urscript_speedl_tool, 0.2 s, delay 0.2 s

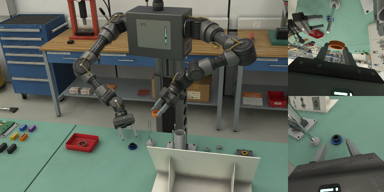R -138 978 1396, 31 50 -81, -93 0 -36, 62. L 14 804 1350, -68 68 -28, 39 0 -92, 47. Camera 1018, -3 47 88, 100 6 0

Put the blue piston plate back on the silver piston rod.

speedl(in_tool([0.000, 0.000, 0.000, 0.00, 0.00, 0.00]), a=5) # right
rq_move(111) # right
speedl(in_tool([0.032, -0.029, 0.064, 0.03, 0.01, 0.03]), a=5) # left
rq_move(169) # left
